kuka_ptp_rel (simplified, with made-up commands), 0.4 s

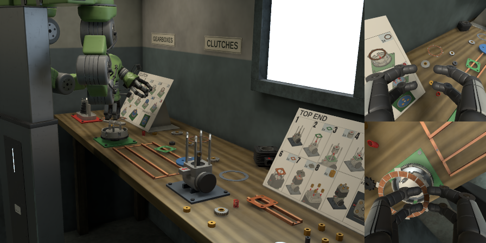R joints -45 -44 88 67 125 141 -51, 313 30 112, 1 1 -100, -76 -65 -1, 9, tips 18 -14 131, 18 11 130, -18 12 130, -18 -12 131. L joints 5 -25 75 60 76 -98 63, 569 60 200, 43 -68 -59, -84 -54 1, 28, tips 19 22 131, 18 -22 131, -18 -23 130, -18 22 131. Torso joints 725. Base. Camera -826 -1441 548, 72 66 -23, 68 -74 1

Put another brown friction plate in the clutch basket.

R: PTP_REL {A1 0.03, A2 -1.45, A3 -0.31, A4 1.70, A5 0.26, A6 -0.38, A7 -1.01}
R: GRIP(0.0)
L: PTP_REL {A1 -0.06, A2 -0.06, A3 -0.02, A4 0.09, A5 -0.07, A6 0.05, A7 0.01}
L: GRIP(28.3)
